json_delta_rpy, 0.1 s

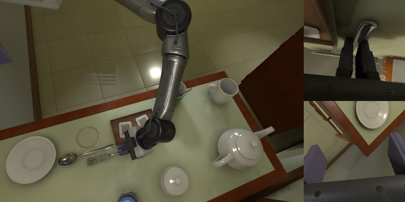R 420 107 246, 44 39 -81, 89 -10 44, 94. L 555 466 22, 27 -59 -76, 91 42 0, 8. Base. Camera 641 508 635, -42 6 -90, -9 99 10

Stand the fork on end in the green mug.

{"left": {"position": {"x": -2.0, "y": 1.8, "z": 8.6}, "rotation": {"roll": 0.3, "pitch": -1.0, "yaw": -0.1}, "grip": 0.00}}
